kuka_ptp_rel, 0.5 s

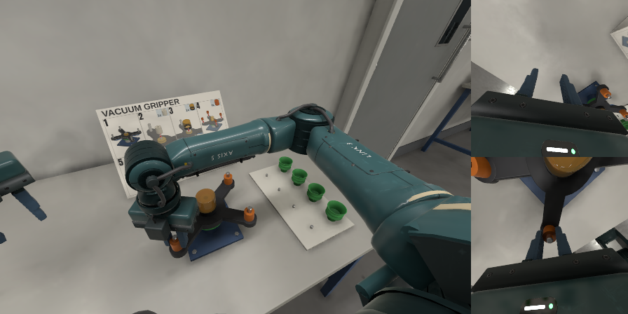R joints 87 18 -89 111 -92 91 124, 354 -8 109, -1 0 -100, -51 -86 0, 24. L joints 101 52 -88 106 -81 98 -96, 440 233 203, 0 0 -100, 50 -87 0, 44. Torso joints 352. Base. Camera 108 -36 494, 73 -33 -60, -42 -91 0

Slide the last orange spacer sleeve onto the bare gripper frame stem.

R: PTP_REL {A1 0.02, A2 -0.01, A3 0.05, A4 0.00, A5 0.02, A6 0.00, A7 -0.04}
R: GRIP(42.0)
